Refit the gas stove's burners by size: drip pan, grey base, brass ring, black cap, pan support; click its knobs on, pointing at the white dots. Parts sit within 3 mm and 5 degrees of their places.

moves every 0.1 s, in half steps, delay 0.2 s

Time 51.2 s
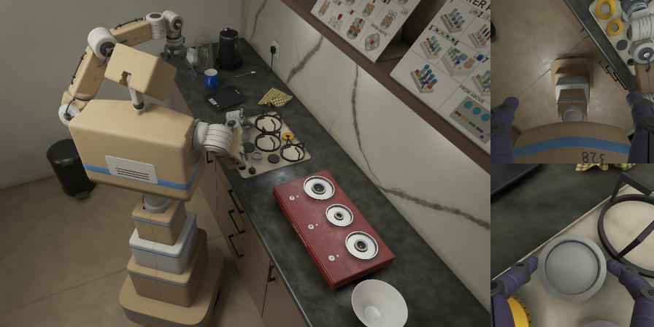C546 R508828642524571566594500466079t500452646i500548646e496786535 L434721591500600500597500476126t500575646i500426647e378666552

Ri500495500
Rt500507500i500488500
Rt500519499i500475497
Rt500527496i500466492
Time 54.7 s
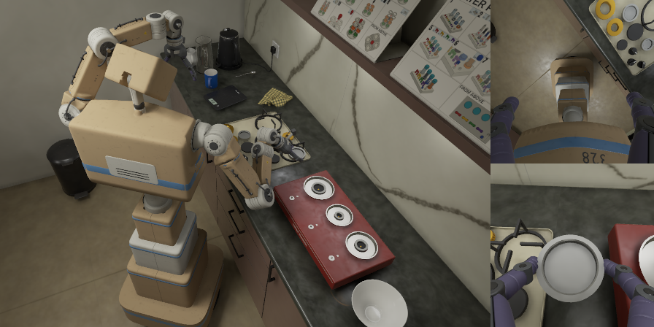C546 R569799551566571525535501406071t500454646i500541646e520783474 L434721591500600500597500476126t500575646i500426647e378666553

R547498407498530499500
R545502406498530499500
R541506411500528500500
R535510424501524498500
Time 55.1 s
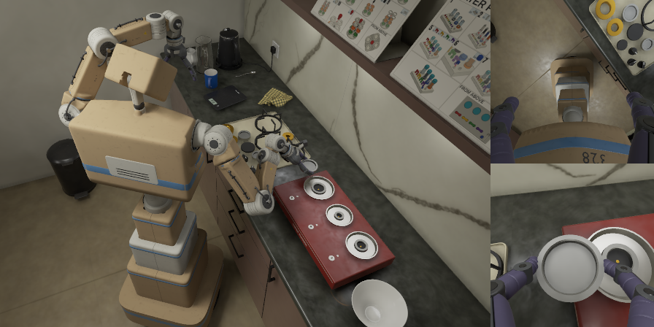C546 R580799531570571510513500401071t500454646i500541646e516782467 L434721591500600500597500476126t500575646i500426647e378666553

R528516442499518497500
R515518465498512499500
R504514482
R502506492
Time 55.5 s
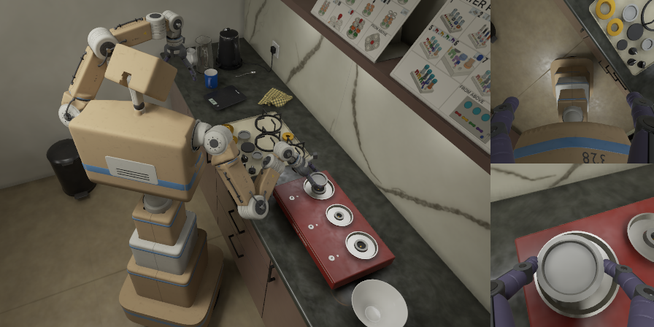C546 R587802516571571499498500400071t500454646i500541646e512783465 L434721591500600500597500476126t500575646i500426647e378666553

hold
R496498498
hold
R496496500500502500500
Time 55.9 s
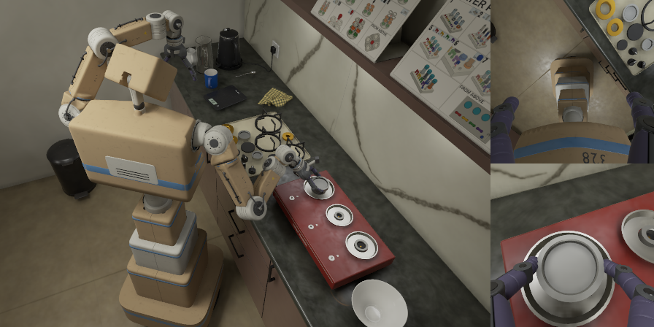C546 R588804515571571498497500400071t500454646i500541646e511784464 L434721591500600500597500476126t500575646i500426647e378666553

hold
R497496501
R496500503
R496502503
